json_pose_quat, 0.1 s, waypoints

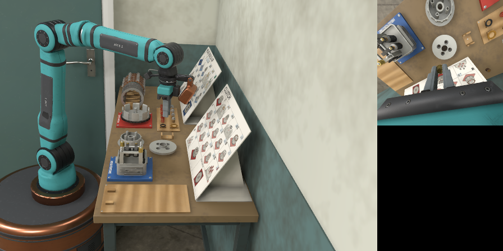R 522 -388 172, 0 1 -100, 44 90 1, 13. Camera 265 -1710 776, 23 87 -44, 97 -22 7
{"arm": {"position": [0.522, -0.388, 0.172], "rotation": [0.000, 0.225, 0.974, 0.003], "gripper": 0.013}}

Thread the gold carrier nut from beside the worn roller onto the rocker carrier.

{"arm": {"position": [0.463, -0.435, 0.172], "rotation": [-0.001, -0.149, 0.989, -0.001], "gripper": 0.000}}
